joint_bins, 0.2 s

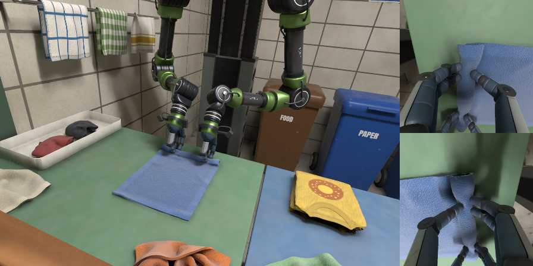R joints -44 -28 124 -30 -67 -131, 295 -81 823, 1 0 -100, -100 1 -1, 11, tips 0 -14 144, 12 14 145, -12 14 145. L joints -49 -25 122 -32 -71 -127, 296 55 822, 1 0 -100, 100 0 1, 14, tips 0 16 144, 12 -16 146, -12 -16 146. Torso joints 656. Base. Camera 1011 264 1273, -86 -29 -43, -36 93 8

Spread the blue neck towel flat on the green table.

146 141 124 154 108 103 0 128 129 127 128 128 128 128 128 128 144 141 123 153 109 105 0 128 127 128 128 129 128 128 129 128 128 128 128 128
